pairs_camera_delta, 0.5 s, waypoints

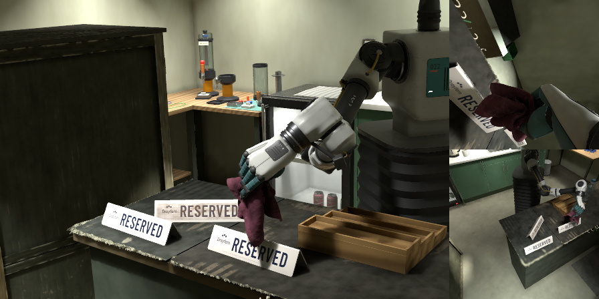R 53 93 1366, -46 65 61, -65 23 -73, 6, tips 15 33 123, 16 63 125, 6 45 63, -10 43 56, -22 42 51. Base. Camera 600, -5 -96 -26

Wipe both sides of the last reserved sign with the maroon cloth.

position x=-2 y=-1 z=+2 rotation rx=-0.1 ry=+0.1 rz=+0.0 grip=-6 thumb thumb_x=+1 thumb_y=+11 thumb_z=-3 index index_x=+0 index_y=-10 index_z=-3 middle middle_x=+0 middle_y=+0 middle_z=+1 ring ring_x=+0 ring_y=+0 ring_z=+0 little little_x=+0 little_y=+0 little_z=+0 | base forward=-62 left=-24 turn_left=+1.4
